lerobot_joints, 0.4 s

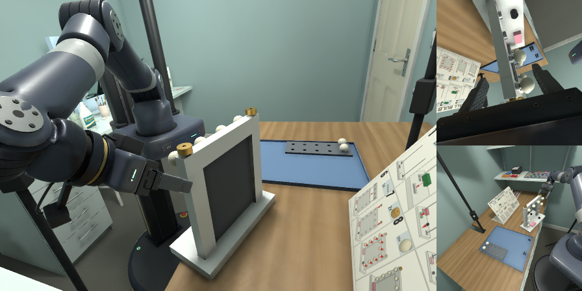R joints 41 67 37 34 111 46, 533 -254 247, -7 74 -66, -100 -10 -1, 79. Torso joints 580. Base. Camera 843 -413 454, -66 62 -43, 72 68 -12
{"j1.pos": 40.8, "j2.pos": 67.0, "j3.pos": 36.7, "j4.pos": 33.9, "j5.pos": 111.4, "j6.pos": 45.9, "grip.pos": 72, "t1.pos": 579.7, "forward.pos": 0.0, "left.pos": 0.0, "turn_left.pos": 0.0}

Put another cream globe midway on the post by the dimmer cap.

{"j1.pos": 35.9, "j2.pos": 59.3, "j3.pos": 33.2, "j4.pos": 31.9, "j5.pos": 108.9, "j6.pos": 44.3, "grip.pos": 36, "t1.pos": 579.6, "forward.pos": 0.2, "left.pos": 0.0, "turn_left.pos": 0.0}
